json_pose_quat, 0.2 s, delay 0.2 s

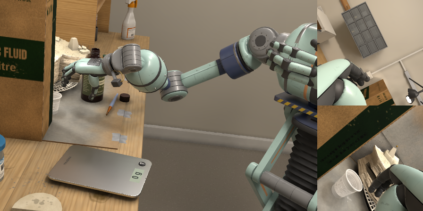R 504 -573 76, -7 -45 -89, 56 -76 34, 73, tips 15 2 124, 21 91 126, 4 91 125, -12 91 122. L 475 61 397, -20 -97 17, -98 20 4, 96, tips 15 12 123, 21 -106 124, 4 -106 125, -13 -107 122. Camera 1258 432 589, -69 -61 -39, -70 70 13
{"right": {"position": [0.504, -0.573, 0.076], "rotation": [0.211, 0.932, 0.277, -0.101], "gripper": 0.073, "thumb": [0.015, 0.002, 0.124], "index": [0.021, 0.091, 0.126], "middle": [0.004, 0.091, 0.125], "ring": [-0.012, 0.091, 0.122]}, "left": {"position": [0.475, 0.061, 0.397], "rotation": [0.602, 0.416, -0.490, 0.474], "gripper": 0.096, "thumb": [0.015, 0.012, 0.123], "index": [0.021, -0.106, 0.124], "middle": [0.004, -0.106, 0.125], "ring": [-0.013, -0.107, 0.122]}}

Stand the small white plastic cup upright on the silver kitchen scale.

{"right": {"position": [0.509, -0.578, 0.078], "rotation": [0.188, 0.964, 0.186, 0.014], "thumb": [0.015, 0.003, 0.124], "index": [0.021, 0.090, 0.126], "middle": [0.004, 0.090, 0.125], "ring": [-0.012, 0.092, 0.122]}, "left": {"rotation": [0.601, 0.416, -0.491, 0.474]}}
